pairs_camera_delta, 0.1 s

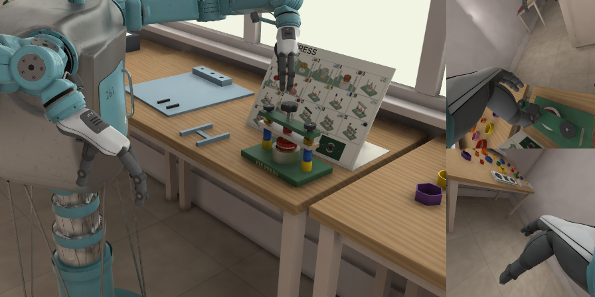R -185 64 886, -2 90 44, 92 19 -34, 96, tips 15 -12 123, 21 106 124, 4 106 125. L 157 -177 1401, 0 91 42, -5 -42 91, 69, tips 15 -5 124, 24 -88 125, 6 -88 125. Base. Camera 710, 1 -90 -44

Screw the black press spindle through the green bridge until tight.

R: position x=+0 y=+0 z=+0 | L: position x=-30 y=-22 z=-15 rotation rx=+0.1 ry=-0.1 rz=+0.2 grip=-1 thumb thumb_x=+0 thumb_y=+0 thumb_z=+0 index index_x=+0 index_y=-1 index_z=+0 middle middle_x=+0 middle_y=+0 middle_z=+0 | base forward=+0 left=+0 turn_left=+0.0
